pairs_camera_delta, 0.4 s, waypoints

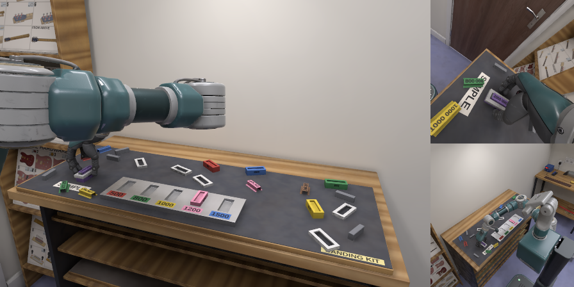R -387 79 950, -1 93 36, -95 -13 29, 45, tips 15 16 124, 23 77 126, 6 76 125, -10 40 63, -22 40 55. Base. Camera 456, 1 -93 -36

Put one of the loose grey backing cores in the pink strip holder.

position x=-1 y=-10 z=-4 grip=-1 thumb thumb_x=+0 thumb_y=-1 thumb_z=+0 index index_x=+0 index_y=+0 index_z=+0 middle middle_x=+0 middle_y=+0 middle_z=+0 ring ring_x=+0 ring_y=+0 ring_z=+3 little little_x=+1 little_y=+0 little_z=+4 | base forward=+0 left=+0 turn_left=+0.0
